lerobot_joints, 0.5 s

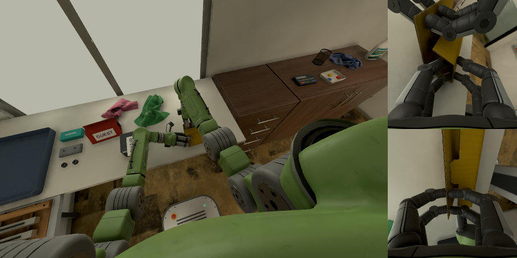R joints -7 11 54 34 123 146 -51, 524 -131 67, -24 0 -97, -97 -1 23, 0, tips 18 -13 130, 18 1 127, -18 1 127, -18 -14 130. L joints -12 -7 48 39 93 -98 65, 459 -107 33, -11 -88 -47, -79 -22 58, 0, tips 18 13 144, 18 1 143, -18 -3 144, -18 9 144. Torso joints 722. Base. Head -18 58. Camera 98 -21 754, 50 -16 -85, -30 -95 0
{"right_j1.pos": -7.5, "right_j2.pos": 10.8, "right_j3.pos": 54.0, "right_j4.pos": 33.6, "right_j5.pos": 123.5, "right_j6.pos": 145.9, "right_j7.pos": -51.0, "right_grip.pos": 0, "right_thumb_x.pos": 18.4, "right_thumb_y.pos": -13.2, "right_thumb_z.pos": 130.2, "right_index_x.pos": 18.4, "right_index_y.pos": 1.2, "right_index_z.pos": 127.0, "right_middle_x.pos": -18.4, "right_middle_y.pos": 0.8, "right_middle_z.pos": 127.1, "right_ring_x.pos": -18.4, "right_ring_y.pos": -13.8, "right_ring_z.pos": 130.1, "left_j1.pos": -11.8, "left_j2.pos": -6.6, "left_j3.pos": 47.9, "left_j4.pos": 39.3, "left_j5.pos": 92.5, "left_j6.pos": -97.7, "left_j7.pos": 64.6, "left_grip.pos": 0, "left_thumb_x.pos": 18.4, "left_thumb_y.pos": 12.8, "left_thumb_z.pos": 143.8, "left_index_x.pos": 18.4, "left_index_y.pos": 0.7, "left_index_z.pos": 142.7, "left_middle_x.pos": -18.4, "left_middle_y.pos": -2.9, "left_middle_z.pos": 144.1, "left_ring_x.pos": -18.4, "left_ring_y.pos": 8.6, "left_ring_z.pos": 144.4, "t1.pos": 721.7, "forward.pos": 0.0, "left.pos": 0.0, "turn_left.pos": 0.0, "pan.pos": -17.6, "tilt.pos": 58.3}

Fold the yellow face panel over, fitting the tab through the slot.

{"right_j1.pos": -7.9, "right_j2.pos": 0.4, "right_j3.pos": 61.1, "right_j4.pos": 40.1, "right_j5.pos": 126.3, "right_j6.pos": 141.7, "right_j7.pos": -47.5, "right_grip.pos": 0, "right_thumb_x.pos": 18.4, "right_thumb_y.pos": -7.5, "right_thumb_z.pos": 127.8, "right_index_x.pos": 18.4, "right_index_y.pos": -8.2, "right_index_z.pos": 119.5, "right_middle_x.pos": -18.4, "right_middle_y.pos": -8.6, "right_middle_z.pos": 119.5, "right_ring_x.pos": -18.4, "right_ring_y.pos": -7.3, "right_ring_z.pos": 128.3, "left_j1.pos": -12.0, "left_j2.pos": -7.2, "left_j3.pos": 46.2, "left_j4.pos": 42.7, "left_j5.pos": 91.5, "left_j6.pos": -96.9, "left_j7.pos": 63.9, "left_grip.pos": 0, "left_thumb_x.pos": 18.4, "left_thumb_y.pos": -6.8, "left_thumb_z.pos": 133.2, "left_index_x.pos": 18.4, "left_index_y.pos": 28.7, "left_index_z.pos": 120.8, "left_middle_x.pos": -18.4, "left_middle_y.pos": 30.1, "left_middle_z.pos": 119.1, "left_ring_x.pos": -18.4, "left_ring_y.pos": -26.4, "left_ring_z.pos": 121.4, "t1.pos": 721.7, "forward.pos": 0.0, "left.pos": 0.0, "turn_left.pos": 0.0, "pan.pos": -17.6, "tilt.pos": 58.3}
